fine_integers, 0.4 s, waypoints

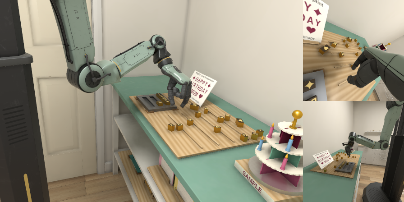R 496 -137 83, -13 -8 -99, 30 -95 4, 12, tips 20 34 149, 21 79 150, 8 51 87, -13 48 79. Base. Camera -246 -674 452, 68 63 -38, 70 -71 6
49603,-13683,8339,30401,4595,-2229,1225,1953,3365,14870,2056,7874,15015,832,5126,8728,-1344,4843,7938,0,0,0

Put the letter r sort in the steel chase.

48285,-20285,7468,31024,-1846,-422,1269,1977,3417,14877,2050,7855,15009,780,5270,8998,-1343,4863,7894,7,0,2
